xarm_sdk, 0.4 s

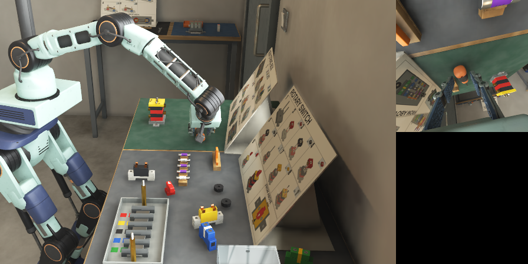R 600 117 40, -27 66 -70, -93 -38 0, 48. Base. Camera 956 -1118 681, -25 86 -45, 96 30 2
arm.set_servo_cartesian([600.2, 117.4, 39.6, 179.7, 45.4, -68.0])
arm.set_gripper_position(295)
base.move(0.0, 0.0, 0.0)

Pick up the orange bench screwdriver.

arm.set_servo_cartesian([598.2, 123.2, 26.9, 179.8, 45.4, -68.0])
